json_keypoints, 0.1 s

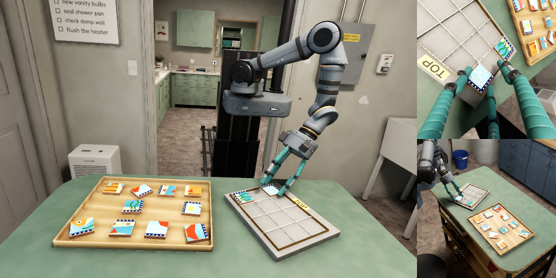R 459 29 51, 22 -54 -81, 32 -75 58, 69. Base. Camera 1117 -240 475, -93 6 -37, 4 100 6
{"arm": {"points": [432.2, 93.5, 148.6, 444.9, 62.4, 25.1, 473.0, -4.3, 76.9]}, "base": [0.0, 0.0, 0.000]}

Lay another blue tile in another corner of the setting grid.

{"arm": {"points": [432.0, 93.4, 148.7, 443.8, 64.9, 23.2, 474.0, -7.0, 79.1]}}
